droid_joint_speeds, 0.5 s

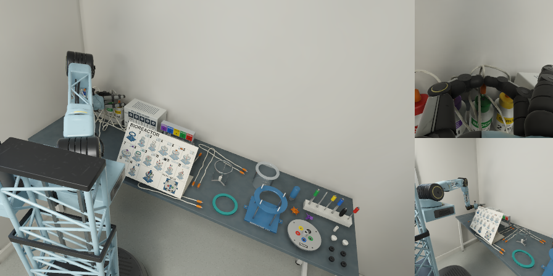R joints -26 73 8 85 48 -80 65, 924 286 991, 95 -32 -1, -32 -95 6, 0, tips 0 -13 159, 30 121 161, 0 9 160, -30 117 162. Torso joints 648. Base. Camera -588 -432 2015, 78 1 -62, 15 -97 17

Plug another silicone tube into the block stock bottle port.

[-0.02, 0.04, -0.02, -0.01, -0.02, -0.11, 0.07, 1.00, 0.000, 0.000, 0.000, 0.000, 0.000, 0.000, 0.000, 0.000, 0.000, 0.000, 0.000, 0.000, 0.000, 0.000, 0.000, 0.000]
